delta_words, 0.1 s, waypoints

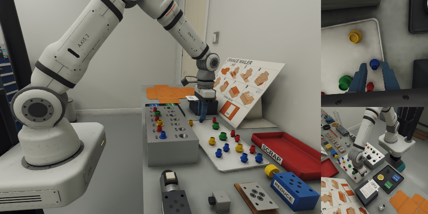R 184 273 656, -1 100 0, -12 0 99, 26. Base. Camera 1114, 0 34 94, 100 -1 0

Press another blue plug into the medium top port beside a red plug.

R down 10 tipaway 0 close 26
